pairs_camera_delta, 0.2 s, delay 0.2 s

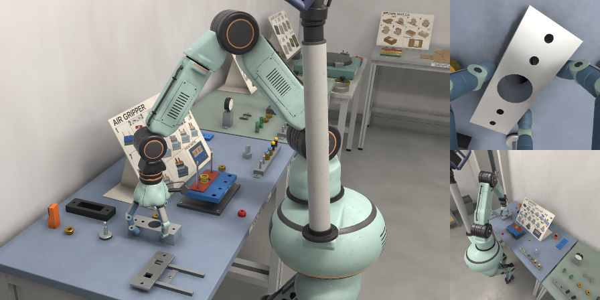R -196 214 1315, -3 91 41, -34 38 -86, 70, tips 0 -43 147, 37 21 146, -37 21 147. Base. Camera 768, 3 -91 -41

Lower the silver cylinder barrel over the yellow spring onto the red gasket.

position x=+0 y=+0 z=+0 grip=-8 thumb thumb_x=+0 thumb_y=+2 thumb_z=+0 index index_x=-8 index_y=-4 index_z=+0 middle middle_x=+3 middle_y=-2 middle_z=+0 | base forward=+0 left=+0 turn_left=+0.0
